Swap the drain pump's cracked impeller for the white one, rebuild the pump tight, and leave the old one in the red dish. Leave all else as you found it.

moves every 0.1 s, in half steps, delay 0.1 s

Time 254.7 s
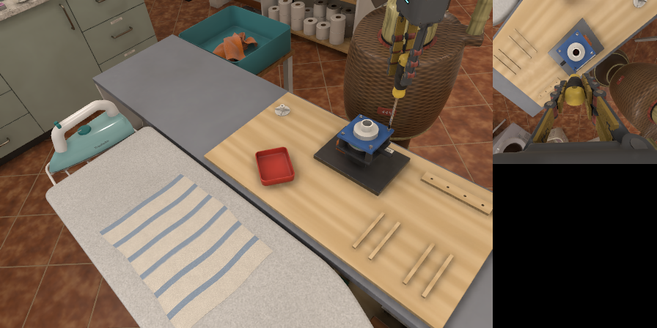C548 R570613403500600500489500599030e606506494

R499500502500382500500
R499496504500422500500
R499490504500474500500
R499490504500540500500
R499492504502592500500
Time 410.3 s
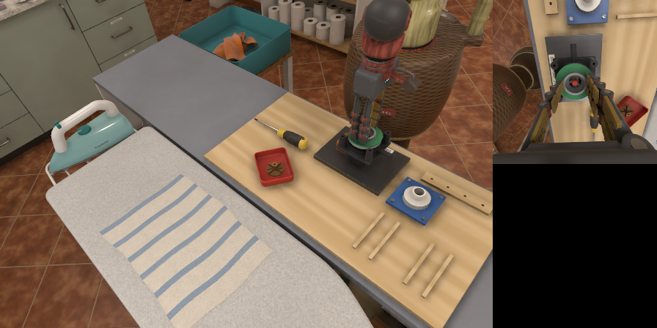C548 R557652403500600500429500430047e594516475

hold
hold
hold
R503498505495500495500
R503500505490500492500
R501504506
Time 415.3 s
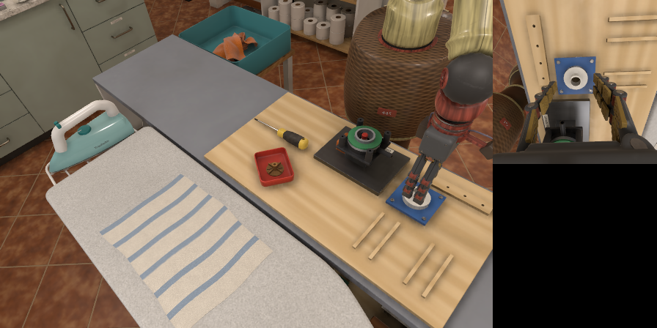C548 R581663366499600501429500429074e599530449

hold
hold
R500498502
hold
hold
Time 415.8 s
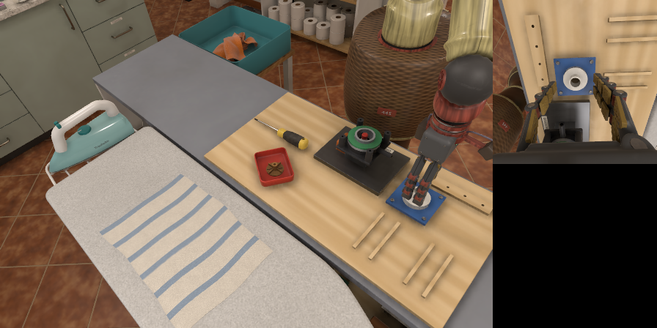C548 R581663366500600500429500429074e599530448

R499496504
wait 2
R499500504
R499514502
R497530503500502500500
R497540503
R497538503
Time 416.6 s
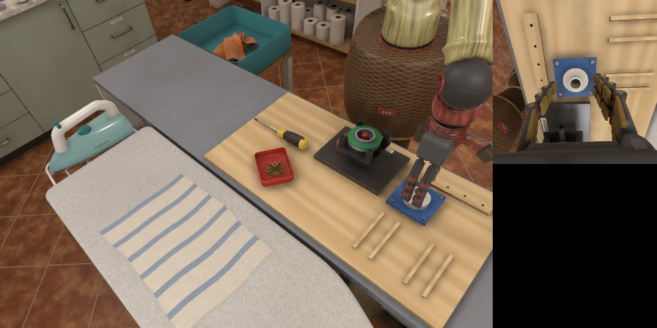C548 R581665366500600500429500429074e599531447

R499522502
hold
hold
R499494504500500500475
R499496502
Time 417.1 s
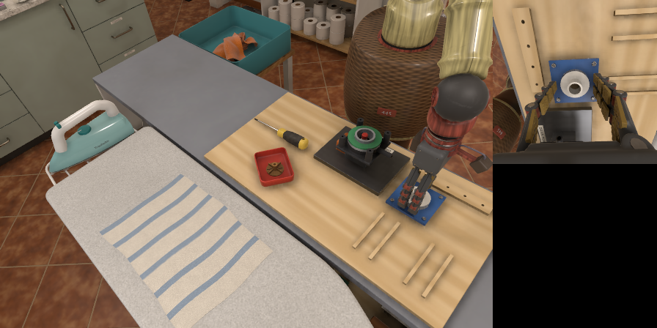C548 R581672366500600500429500430074e598534445

hold
hold
hold
hold
hold
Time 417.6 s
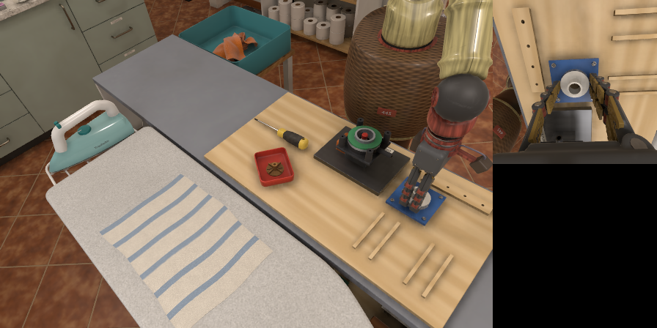C548 R581672366500600501429500430057e598534445

hold
hold
R499496502498500500504
hold
hold
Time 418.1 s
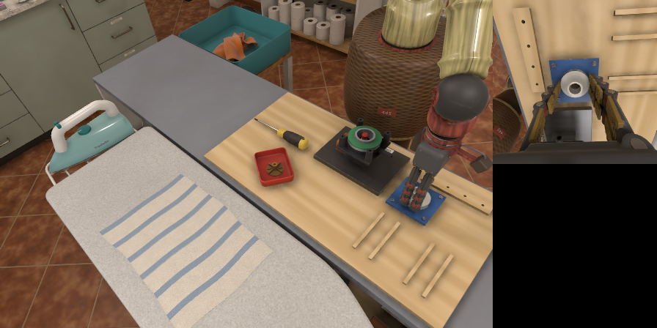C548 R581672366500600500429500430055e598534445

R499496502500500500500
hold
hold
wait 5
R499474504
R496448509
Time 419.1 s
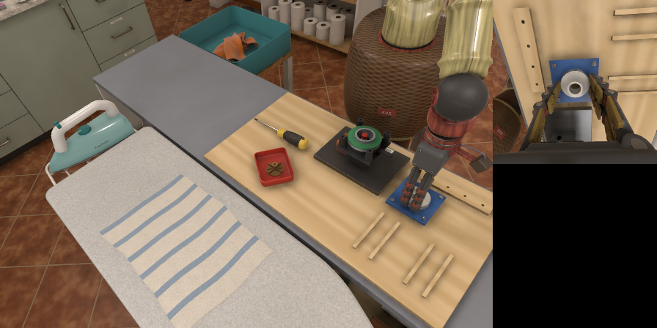C548 R581672366500600500429500430055e598534445

R485412524
R473390543
R460380563
R449388580
R437418597
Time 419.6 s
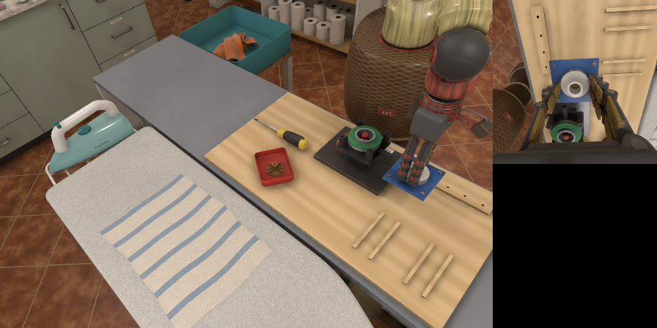C548 R576652373500600499429499430055e599523458

R428448610
R427482614
R433502605
R454524573
R476532537
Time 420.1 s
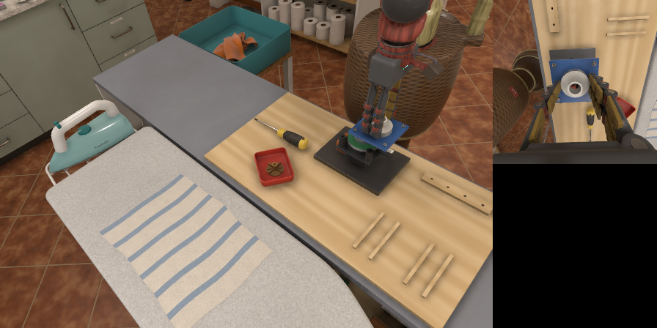C548 R561641396500600499429499430055e597513478

R493526512
R499510504
hold
hold
hold
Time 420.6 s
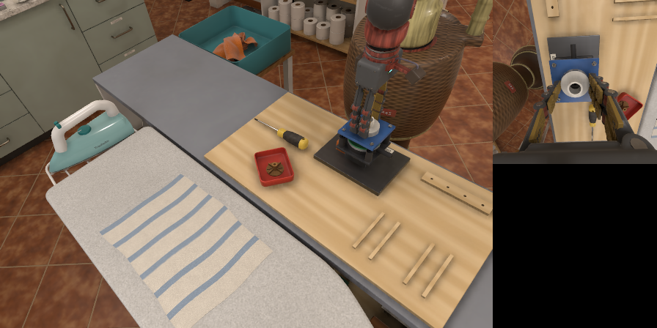C548 R557646403499600500429500430055e596514478

hold
R499498502
R499500502
R499502504
R499502504
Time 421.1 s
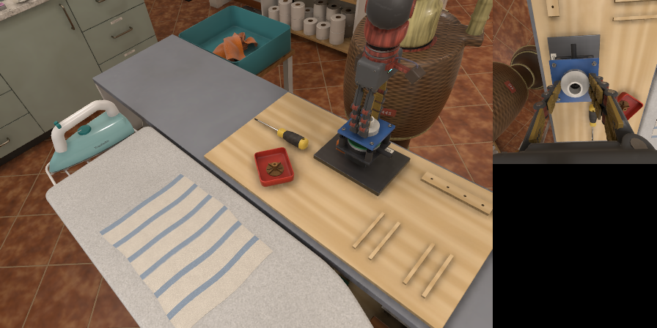C548 R557646403500600500429500430055e595514478

R499502502
R499500502
R500500502
R500502502
R500502502
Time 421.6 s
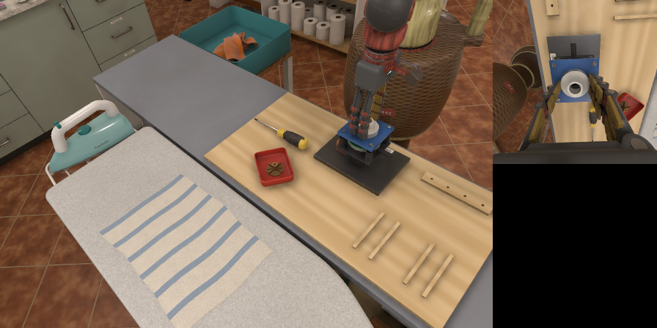C548 R557648403500600500429500430055e595515478

R499504502
R499504502
R501502504
hold
R501498504
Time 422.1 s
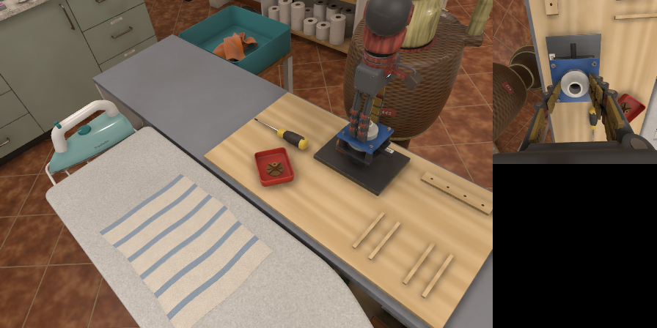C548 R556650403500600500429500430056e595515477

hold
hold
R499498502500500500518
hold
hold
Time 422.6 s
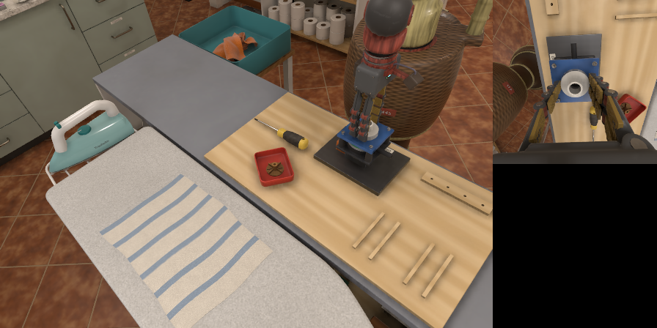C548 R557650403500600501429500430056e595515477

hold
hold
hold
hold
hold
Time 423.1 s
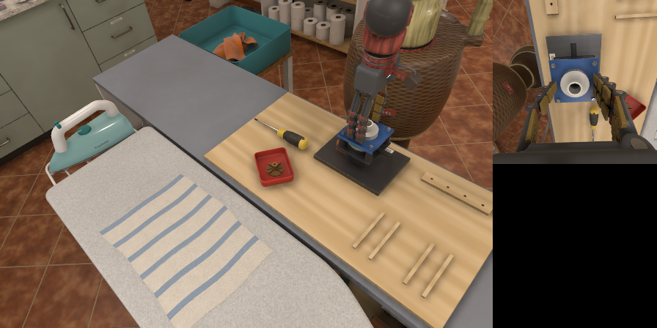C548 R557650403500600500429500430074e595515477

R500488502
R500472502
R487456507498500499478
R467448518
R438458533
R410480544
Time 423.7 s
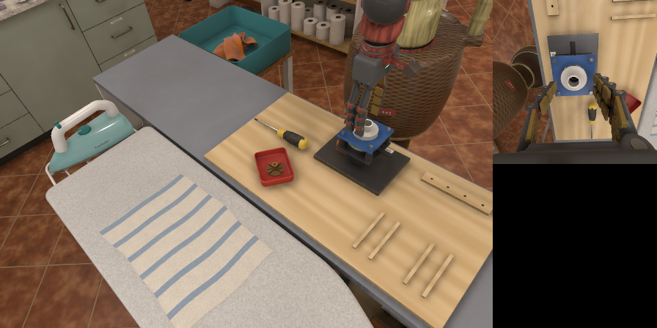C548 R554643405500600500429500430074e595513481

R395510552
R391532551
R399550549
R406564547
R416572543
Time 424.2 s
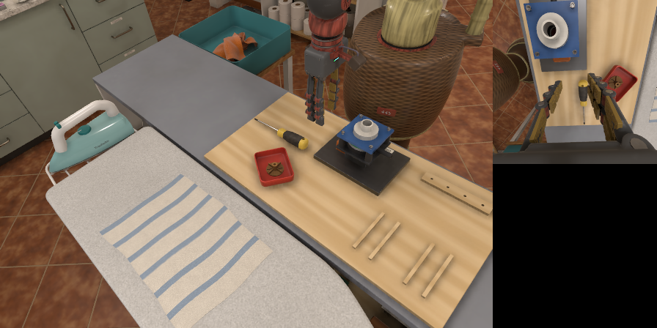C548 R532645415501600499429500430052e585516481

R426570536
R445560528
R471548515
R491532506
hold
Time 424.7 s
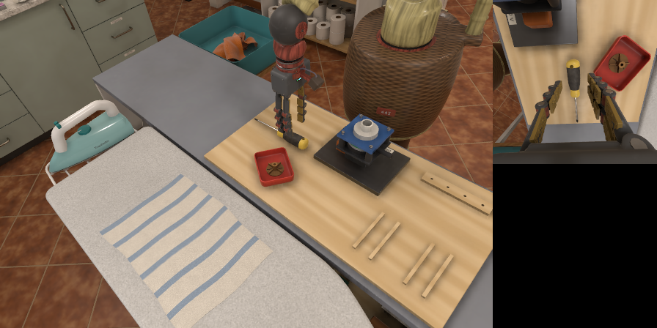C548 R513662424501600500429501430052e572523477

hold
R502496501
hold
hold
hold
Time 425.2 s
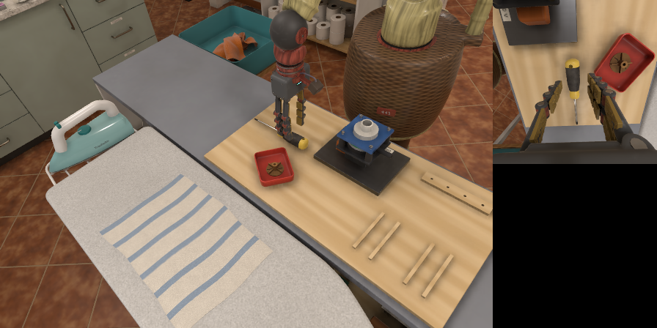C548 R513665424500600500429500430052e571524476

R504496499
R506498499
hold
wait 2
R503512505500498500492
R504528507500496500500
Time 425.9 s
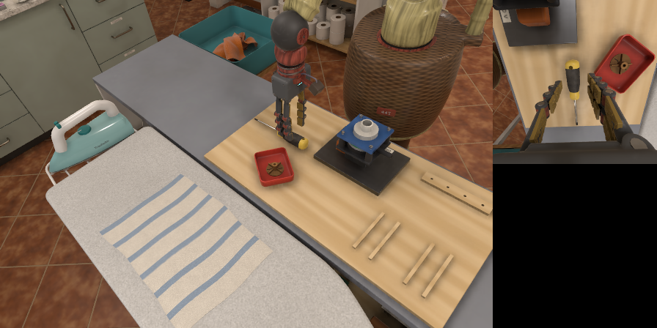C548 R514665424500600500429500430052e571524476

R504544509500496500500
R501548506
R503540503
R502524501
R502508501
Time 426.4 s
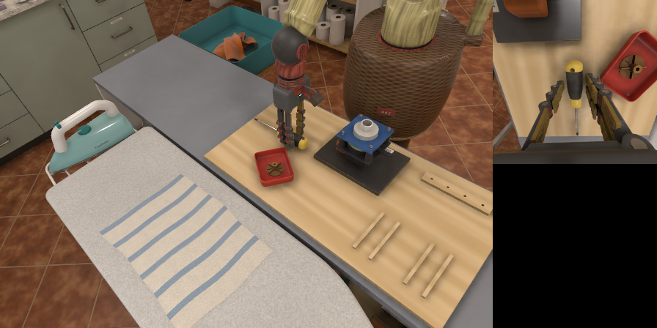C548 R514675425501600500430501428044e567529473

hold
hold
R502498500500500500484
R502498500
hold
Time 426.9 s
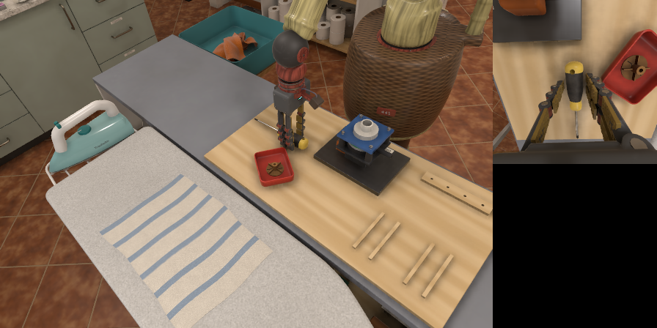C548 R514676425500600500430500428044e567530472

hold
hold
hold
hold
hold
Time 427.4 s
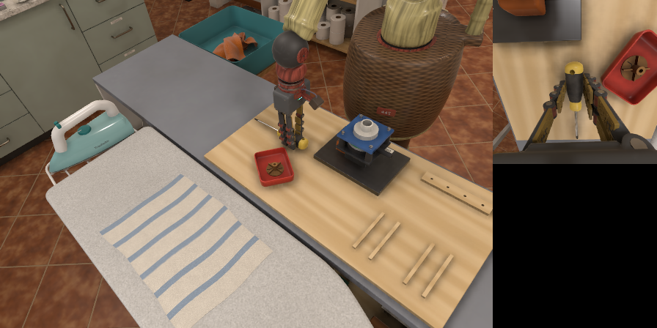C548 R514677425501600500430500428033e567530472

hold
hold
R502476501
R502450501
R500410502
R504384501
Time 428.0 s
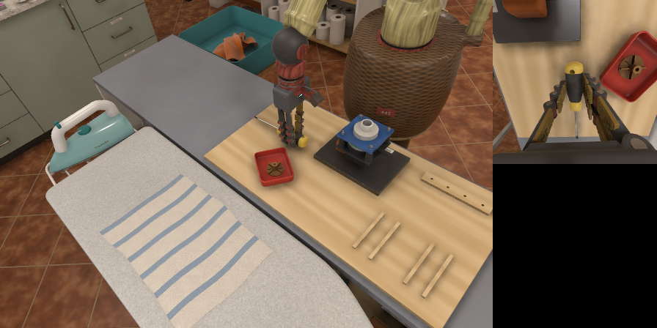C548 R514673425500600500430500428032e568528474

R516366488498500499500
R534370471497500497500
R559392445494500493500
R580420421491500490500
R595450405488500486500
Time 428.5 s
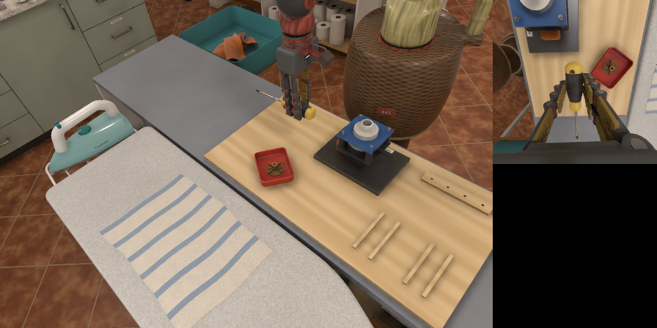C548 R519644420502600497430499429032e581516482

R601470400488500484500
R605482399486500485500
R605482399486500485500
R605480399484500485500
R605480399484500485500
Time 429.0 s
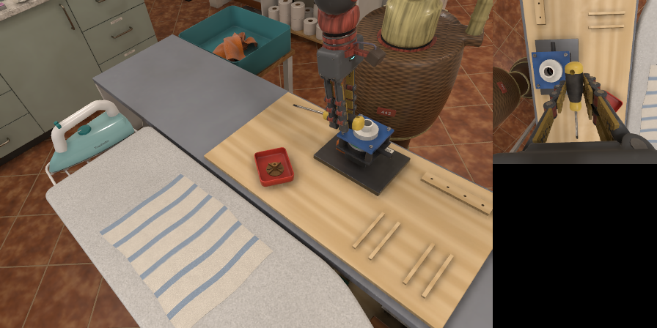C548 R541637398511599489430500429032e588515478

R605482399484502485500
R603482399486502485500
R603484399486500485500
R603484399484500485500
R599498406481500482500
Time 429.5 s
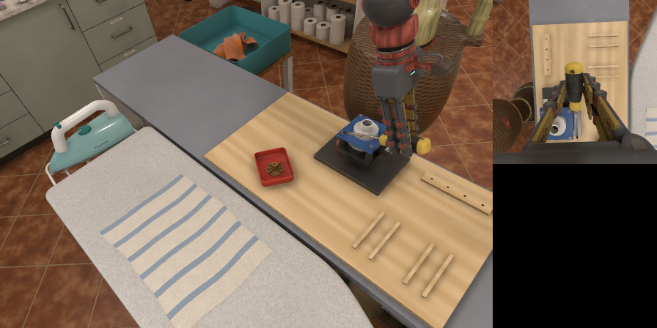C548 R569633369523594477430500429032e593517469

R589518415478502478500
R557556445476502475500
R525580474473502474500
R500580500478500478500
R490562511487502487500
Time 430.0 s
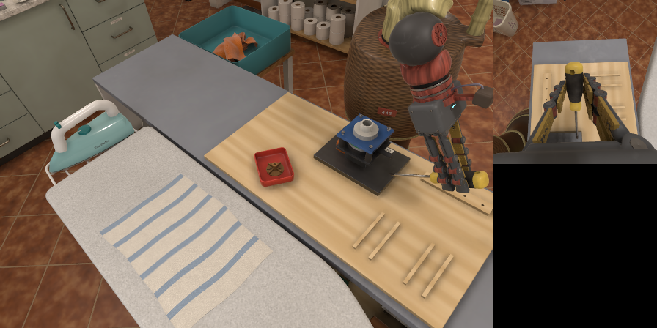C548 R587642352539584462429500429032e592524460

R485546516493502496500
R484538520498500500500
R483510523506500507500
R479482524516500515500
R471460532524500523500
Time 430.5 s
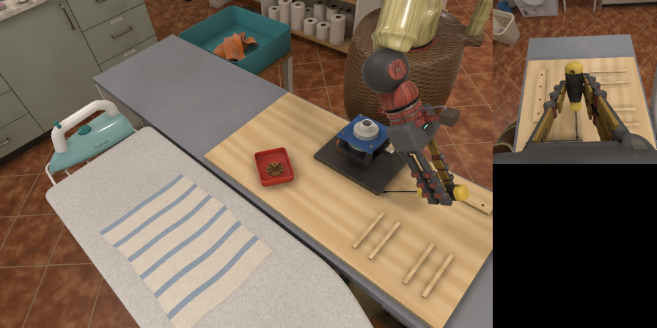C548 R584654355543580457429500429032e588529458

R465456541529500528500
R456456548532500531500
R451460551535500533500
R445470554535500535500
R446480556535500535500
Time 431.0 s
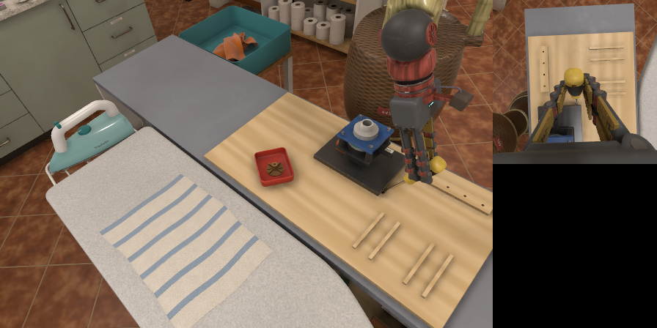C548 R576644363525593474429500430031e593521462

R451490553532500529500
R459498543524500525490
R474502527516500515500
hold
hold
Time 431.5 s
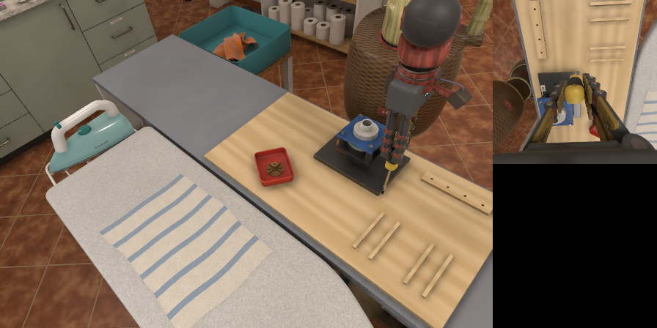C548 R564640374501600499429500430031e595519462

hold
R499504506500500502500
hold
hold
hold
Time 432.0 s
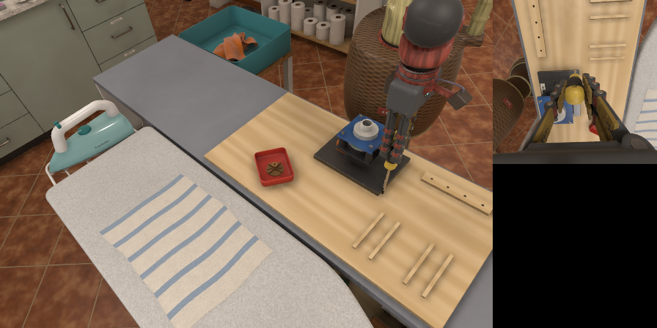C548 R564640374500600499429500430031e595519462

R502486501502482500500
R506466501500460502500
R506446501500432502500
R503442505500410500500
R498444507500392498500
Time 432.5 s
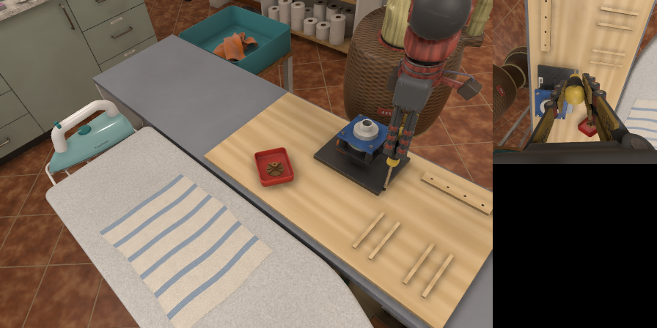C548 R565635374499600500449499414031e596518463

R494450508500384498500
R492454510500382500500
R493454512500380500500
R494452510498380500500
R494452510498380500500
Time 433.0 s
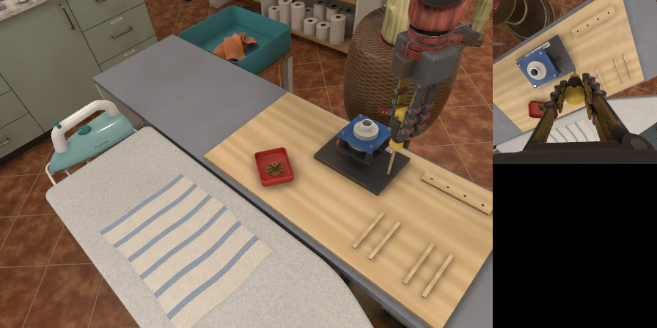C548 R564623375500600500543500410031e597514468

R492452510500380500500
R492452510500380500500
R491452506500380500500
R491454506500380500500
R492460510500380500500
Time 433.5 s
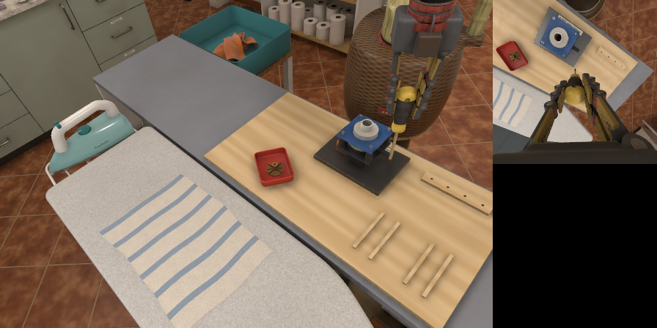C548 R563611377500600500600500491031e598512472

R492468516498380500500
R489478523498380500500
R486488528500380500500
R483496531500382500500
R483498531500382500500
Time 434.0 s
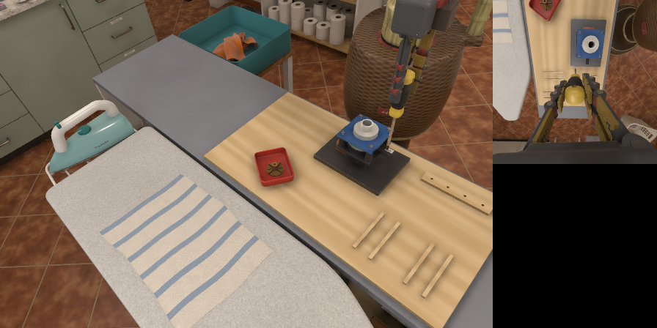C548 R560605381500600500558500582031e598510476

R484498528498380500500
R489500529500380500500
R492506525500386500500
R492510518500396500500
R495512514500420500500
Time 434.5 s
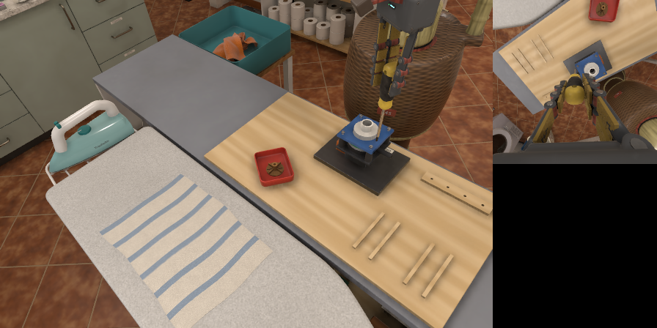C548 R557606387500600500461500592031e599509480

R496508509500446500500
R499500506500472500500
hold
hold
hold
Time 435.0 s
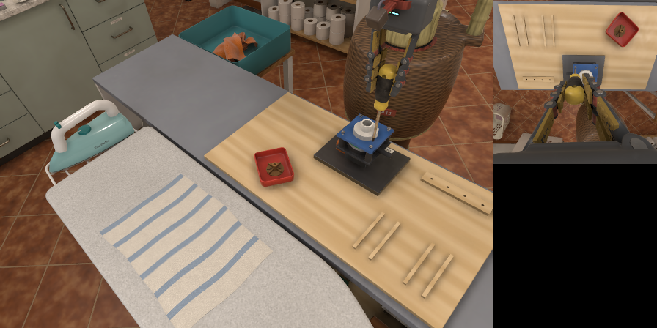C548 R556608389500600500426500567031e598509480

R499498502
hold
hold
R497496505
hold
R497498505
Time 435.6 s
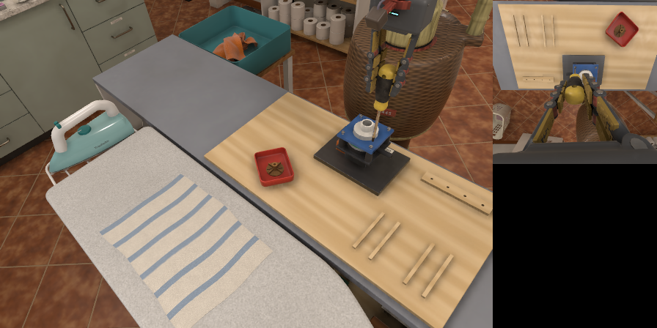C548 R556608389500600500426500567031e598509480

hold
hold
hold
R499504504498500499500
R499510504
R499512504
